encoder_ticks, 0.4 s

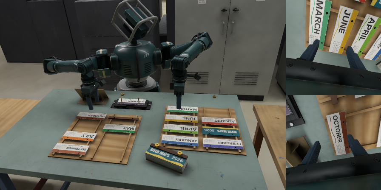R joints 119 60 -101 110 -71 99 -20, 405 -272 88, 0 1 -100, 94 -34 0, 70. L joints 124 27 -117 79 -59 86 -65, 522 155 97, 1 -1 -100, 95 -32 1, 70. Torso joints 247. Base. Camera 1411 -114 696, -86 9 -51, 14 99 -7
3404,2731,903,3301,1239,3170,1823,70,3456,2352,713,2945,1380,3024,1312,70,247,0,0,2048

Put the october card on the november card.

3362,2774,884,3297,1183,3139,1769,70,3455,2352,713,2946,1380,3024,1313,70,247,0,0,2048
